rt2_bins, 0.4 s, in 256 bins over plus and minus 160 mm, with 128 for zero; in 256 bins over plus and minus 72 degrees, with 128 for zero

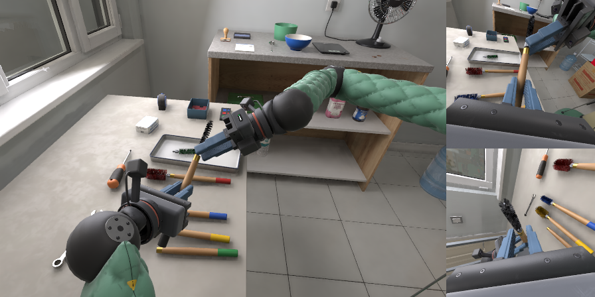R 796 -112 245, 83 31 -47, -28 -50 -82, 24. L 821 -35 199, -17 -91 -37, -98 19 0, 16. Camera 680 309 577, 14 -79 -59, -98 -20 4

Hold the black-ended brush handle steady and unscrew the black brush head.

0 131 131 132 127 159 107 200 128 128 128 128 128 128 255
